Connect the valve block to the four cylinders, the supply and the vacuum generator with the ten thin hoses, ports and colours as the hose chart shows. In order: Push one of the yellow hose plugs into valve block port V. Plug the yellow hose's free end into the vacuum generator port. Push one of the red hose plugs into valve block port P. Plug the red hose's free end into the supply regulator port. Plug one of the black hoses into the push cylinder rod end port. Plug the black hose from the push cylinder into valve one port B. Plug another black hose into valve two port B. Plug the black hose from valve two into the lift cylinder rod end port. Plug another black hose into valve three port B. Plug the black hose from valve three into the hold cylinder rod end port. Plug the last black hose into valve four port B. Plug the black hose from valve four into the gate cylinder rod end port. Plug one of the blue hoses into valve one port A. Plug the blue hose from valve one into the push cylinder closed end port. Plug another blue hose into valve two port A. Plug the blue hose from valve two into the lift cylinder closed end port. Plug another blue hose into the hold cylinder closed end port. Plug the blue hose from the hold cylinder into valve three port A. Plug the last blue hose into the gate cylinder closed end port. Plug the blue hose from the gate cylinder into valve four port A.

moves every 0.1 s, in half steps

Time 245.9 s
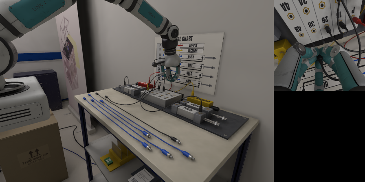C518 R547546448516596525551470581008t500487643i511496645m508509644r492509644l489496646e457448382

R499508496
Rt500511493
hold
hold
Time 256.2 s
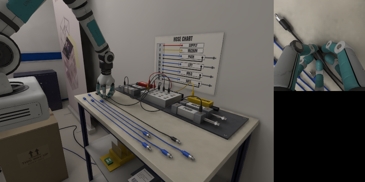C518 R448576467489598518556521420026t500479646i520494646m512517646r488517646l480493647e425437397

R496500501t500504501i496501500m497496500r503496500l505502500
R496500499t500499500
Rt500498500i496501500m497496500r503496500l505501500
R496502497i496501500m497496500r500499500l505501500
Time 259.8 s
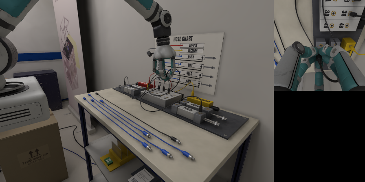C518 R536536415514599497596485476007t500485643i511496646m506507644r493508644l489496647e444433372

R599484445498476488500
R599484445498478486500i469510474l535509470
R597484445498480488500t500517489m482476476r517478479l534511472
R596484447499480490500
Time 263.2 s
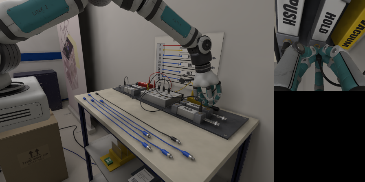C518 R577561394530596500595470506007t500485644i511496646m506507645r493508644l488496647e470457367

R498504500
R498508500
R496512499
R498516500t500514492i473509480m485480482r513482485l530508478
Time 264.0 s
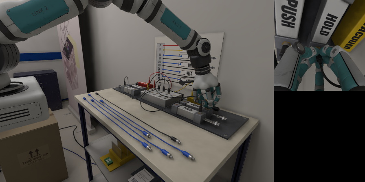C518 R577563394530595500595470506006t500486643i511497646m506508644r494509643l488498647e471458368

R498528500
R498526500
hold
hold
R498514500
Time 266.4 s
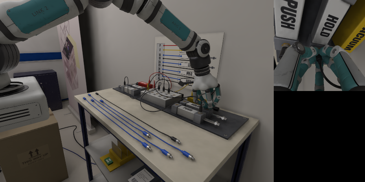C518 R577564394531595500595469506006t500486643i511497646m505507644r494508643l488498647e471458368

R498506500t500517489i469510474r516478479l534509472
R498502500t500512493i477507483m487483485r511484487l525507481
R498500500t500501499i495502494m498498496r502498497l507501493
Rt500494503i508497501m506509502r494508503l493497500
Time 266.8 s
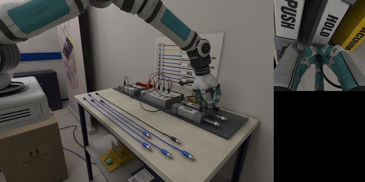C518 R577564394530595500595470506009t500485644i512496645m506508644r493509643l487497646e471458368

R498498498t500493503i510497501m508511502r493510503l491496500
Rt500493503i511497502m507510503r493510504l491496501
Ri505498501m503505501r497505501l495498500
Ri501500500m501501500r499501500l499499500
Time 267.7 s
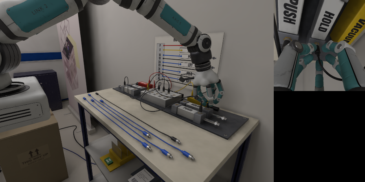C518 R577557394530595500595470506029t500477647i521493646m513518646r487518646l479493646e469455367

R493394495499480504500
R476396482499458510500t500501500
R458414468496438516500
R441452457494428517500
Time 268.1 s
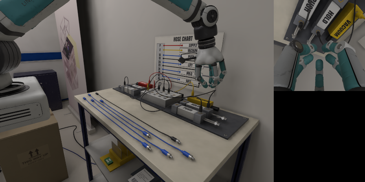C518 R572536391523597507590476535027t500478647i521493646m513518646r487517646l479493646e463446362

R432490452492426517500
R432512454490426515500
R434520456488426514500
R435524456484426512500
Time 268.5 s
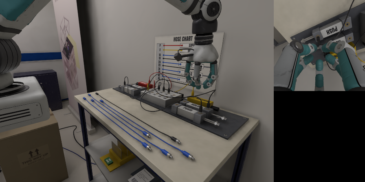C518 R559536382510599509564487576027t500478647i521493646m513518646r487517646l479493646e458440357

R437522457482426510500
R435522458483428508500
R435522458483428504500
R433526458482426501500
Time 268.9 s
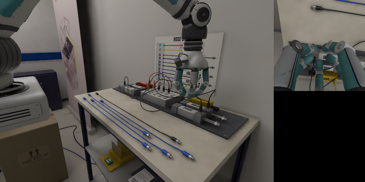C518 R543542371501600497507503600027t500478647i521493646m513518646r487517646l479493646e452435356

R431530458482428499500
R433544458482430497500
R439558461484434496500
R457566474488448496500
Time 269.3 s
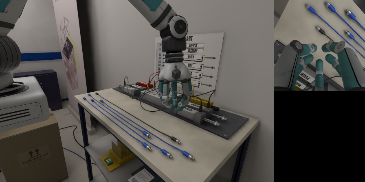C518 R529552362508599486455516588027t500478647i521493646m513518646r487517646l479493646e444429355

R476566484491464495500
R489558494494480497500
R496542497
R498522498
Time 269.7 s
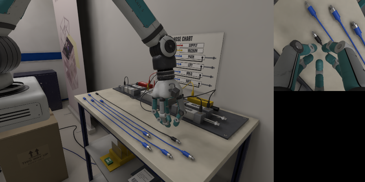C518 R526565360512598484440520578027t500478647i521493646m513518646r487517646l479493646e448431356

hold
R498498500
hold
hold
hold
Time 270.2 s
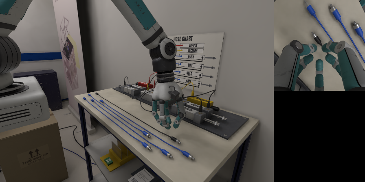C518 R526566360512598484441520578027t500478647i521493646m513518646r487517646l479493646e449432356

R504508486
R510518475
R510528475500498500500
R506530483
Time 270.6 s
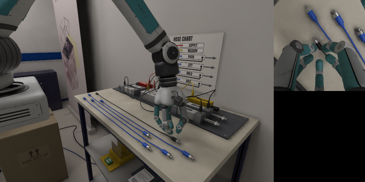C518 R528570357512598484440520578027t500478647i521493646m513518646r487517646l479493646e452434355

R501530490
R501524496
R498516498
R498510498
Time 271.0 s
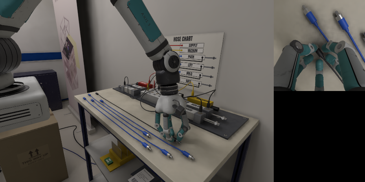C518 R529575355512598484440520577027t500478647i521493646m513518646r487517646l479493646e455437355

hold
hold
R498504498
R501504494
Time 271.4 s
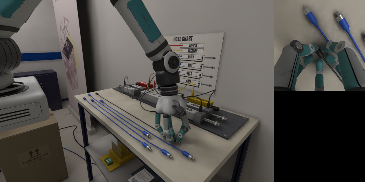C518 R529576355513598484440521577027t500479646i521493646m513518646r487517646l479493646e455437355

R503504492t500498501
R503504492502500500500t500500501i499500500r501499500l501501500
R501502494t500503501i496501500m498497500r503496500l504502500
R499500496t500499500i496501500
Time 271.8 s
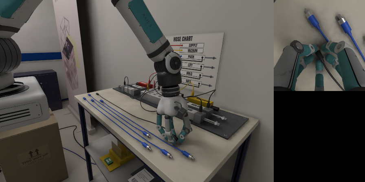C518 R530576354513598484440520577025t500480646i520494646m513517646r488516647l480494646e456437354

R498502498t500498500i495501500m497497500r503496500l504501500
R498502498i495501500m497497500r503496500l504501500
Ri495502500m497497500r503496500l504501500
R499500496i495502500m497496500r500499500l505502500
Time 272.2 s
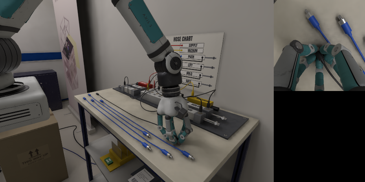C518 R530576354513598484440520577020t500480646i515495647m510514647r491513647l484495647e456437354

R501500496i495502500m501500500r500500499l505502500
R500498498i500500499l503501500
R500492500t500502499i495501497m497495497r505494497l504501497
R498486500t500505498i491502495m493492495r507491495l507501495
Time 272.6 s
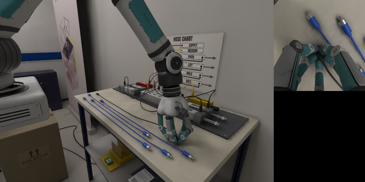C518 R530575353512598484440520577019t500479646i513496647m510513647r491512647l487496647e456437354

R498480498t500503499i493502497m495495497r505494497l505501497
R498478498
R498484500i494502496m499498499l505502497
R498492500
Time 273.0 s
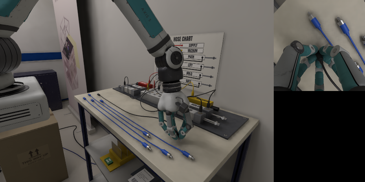C518 R530572353513598484440520577013t500481645i513496647m508510645r493509646l487496646e454435353

hold
Ri493502497m498498499
Ri492502496r503496497l506502496
R495490503t500506497i485505491m493491494r507490493l513504492
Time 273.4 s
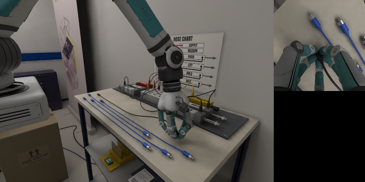C518 R530572353512598484440520577013t500481645i513496647m508510645r493509646l488496646e454435353

R491478509t500513493i476507483m488484487r513483486l522507485
R486460516500502500500t500515491i473509479m486481484r515480483l525508481
R480444523502504502500i473509479m487483485r514481483l525509481
R480430538505512505500m488484486
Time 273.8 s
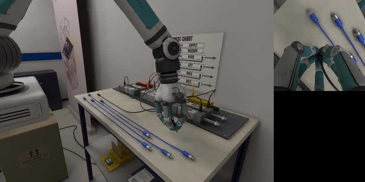C518 R528564357512598485441519578007t500484644i512496646m506508644r495507644l489496645e448431354

R482420552507522505500t500515491i471509477m487482484r514480482l527509479
R494424568511530506500t500517488i468510473m485479480r516477478l530510475
R509436580513536508500t500518488i467510472r516477477l531510474
R524452588515538508500
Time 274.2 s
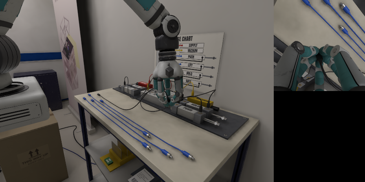C518 R526549369506599489456512589007t500484644i511496646m506507644r495507644l489496645e442428357

R533466594517542506500r516477478
R537472594520544505500
R537474594520544505500
R537474594520546503500
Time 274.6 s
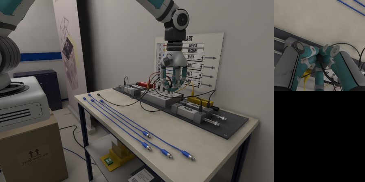C518 R533542390500600501486499599006t500484644i511496646m506507643r495507644l489496645e448433362

R537474594520546499500
R537474594521544497500t500518488i468511473m483478478r517476476l530510475
R537474592521542497500
R537476594519540495500
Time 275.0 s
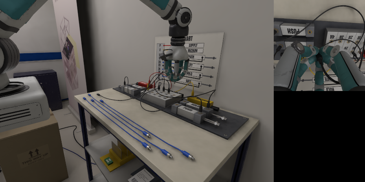C518 R542536412503599515520485597006t500484644i511496646m506507643r495507644l489496645e452438368

R537478594517538494500
R535492592513534494500
R533512583511528493500
R524534560509520495500
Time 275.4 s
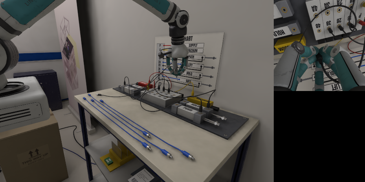C518 R550534433512597523545474586006t500484644i511496646m506507643r495507644l489496645e456444376

R514550532507512497500
R505552511505506497500
R500544500
R499526496
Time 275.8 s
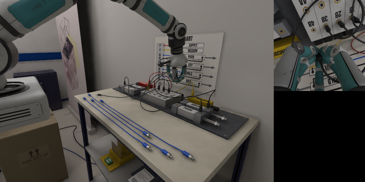C518 R553545440516595526551470580006t500484644i511496646m506507643r495507644l489496645e459449379

R499510496
hold
hold
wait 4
R493516493503500496500
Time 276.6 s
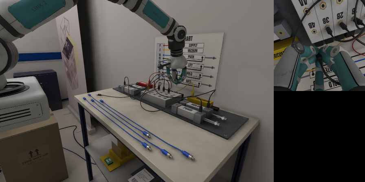C518 R553547440516595526551470581006t500484644i511496646m506507643r495507644l489496645e460449379

R485536492507500495500
R485544492511500495500
R489542492511500493500
R493534495
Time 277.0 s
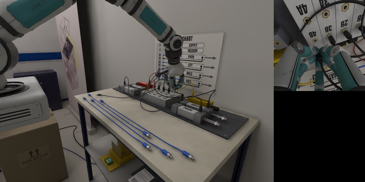C518 R551556439520593532550463578006t500484644i511496646m506507643r495507644l489496645e459448378

R496524497
R500512498
hold
hold
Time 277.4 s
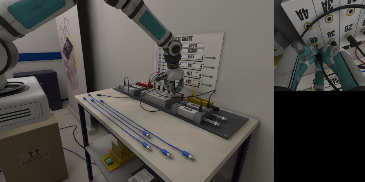C518 R551560439520592532549462578006t500484644i511496646m506507643r495507644l489496645e460449378

hold
R498502498
R498506498
R498510498
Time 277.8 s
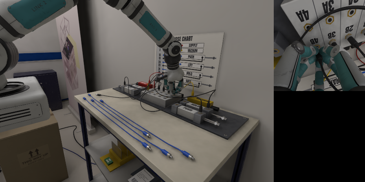C518 R551560439520592532549462578006t500484644i511496646m506507643r495507644l489496645e460450378

R498512498
R498516498
R500520498
R500522498
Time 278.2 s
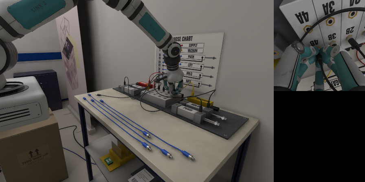C518 R551562439521592533549461578006t500485643i511497645m505508643r495507644l489496645e461451378

R500524498
R500526498
R500524498
hold
hold
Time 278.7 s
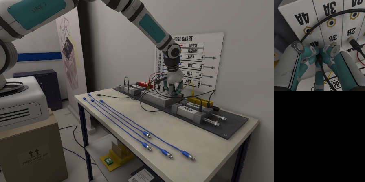C518 R551563439521592533549461578006t500485643i511497645m505508643r495507644l489497645e461451379

R498514498
R499508496
R501502496
R501498496
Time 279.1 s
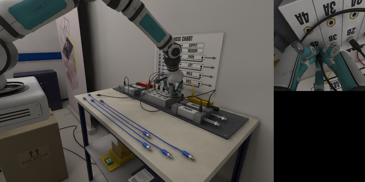C518 R551563439520593532549462578006t500485643i511497645m505508643r495507644l489496645e461451379

R501496496
hold
hold
R501496496
hold
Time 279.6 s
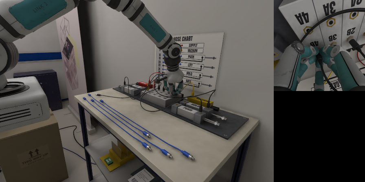C518 R551563439520593532550462578006t500485643i511497646m505508643r495507644l489496645e461451378

hold
R501502496502500498500
R501508496503502496500
R500512498
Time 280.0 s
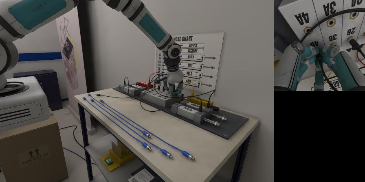C518 R551563439521592533549461578006t500485643i511497645m505508643r495507644l489496645e461451378

R500514498
hold
hold
R500510498
R500504498t500514492i475508482m487483485r514481484l523508483
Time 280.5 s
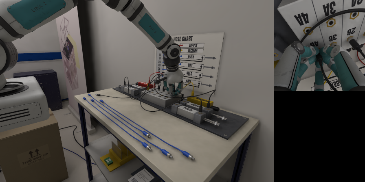C518 R551563439522592533550461577006t500485643i511497645m505508643r495507644l489496645e461451378

R500502498t500505497i491503495m495494495r505493495l509503495
R500500498t500499500i500501500m500500501r500500499l500501500
R500498498i500500499m500500499r500500499l500500499
R498496498i500500499m500500499r500500499l500500499
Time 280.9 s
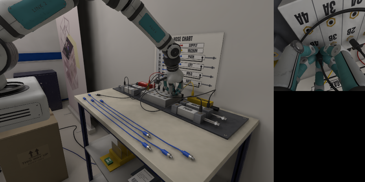C518 R551563439521592533550461577011t500483644i514497646m507510644r494509645l487496646e461451378

Rt500500499i500500499m500500499l500500499
Rt500498499i501499499m501501499r499501499l499500499
hold
Rt500499500l499500500
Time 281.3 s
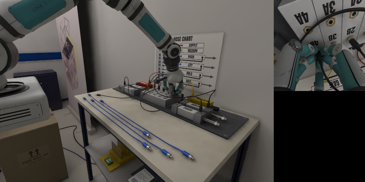C518 R551562439522592533550461577013t500481643i515496645m508510644r493510644l486496645e460450378

R500494498t500501500
R500470498t500500501i502500501m501502501r499502501l498499501
R498440498t500499502i504499501m503504502r497504502l495498501
R496410497498502502500
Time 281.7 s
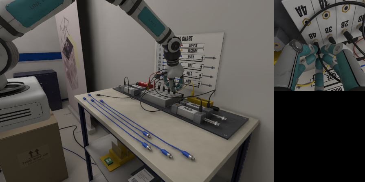C518 R551553439522592533550461577018t500480645i517495646m509513645r491512645l483495646e458447377

R490394499498506502500i504498500m503504501r497504501
R464396509495514503500t500499501i503499500m502503501r497504501l498499500
R434410521491524507500i502499501m502503502l498499501
R407450531488530510500t500499501m501502501
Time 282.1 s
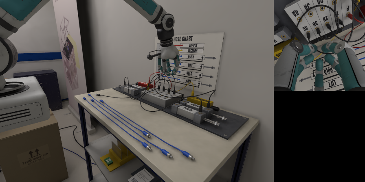C518 R543534441522594527559465573024t500479646i520494646m512516646r488516646l480493646e448437376

R390490537488532510500t500499501
R381512540490536513500
R382516538490540515500r500501500
R382518536490540517500
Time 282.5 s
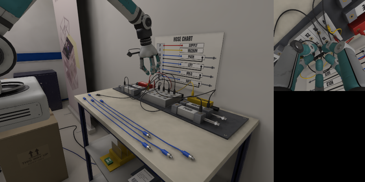C518 R518535449519597513579477556027t500478647i521494647m512517646r488517646l480493647e436431379

R382520538491542519500
R383518538493544519500
R384518536493544519500
R384518536495544521500
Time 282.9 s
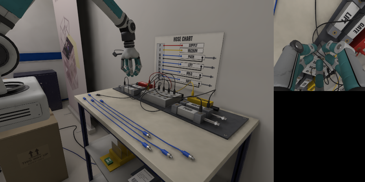C518 R488540459507600501597493524027t500478647i521494647m512517646r488518646l480493647e429431385

R384520536497544522500
R384520536499542520500
R384520534501540520500
R384520534503536519500
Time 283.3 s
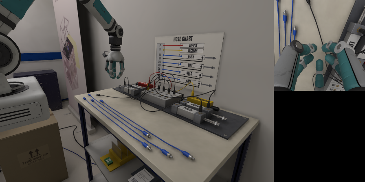C518 R462545467492600500599508493027t500478647i521494647m512517646r488518646l480493647e424431389

R388524535504534517500
R401536530504530515500
R420550523504524513500
R450562513505518511500
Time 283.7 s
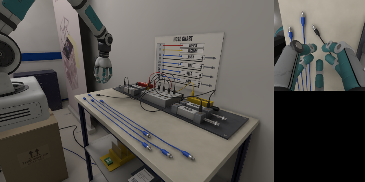C518 R443553473484599504595516474027t500478647i521494647m512517646r488518646l480493647e419432394

R475566507503512507500
R492556501
R498542498502502502500
R501522496
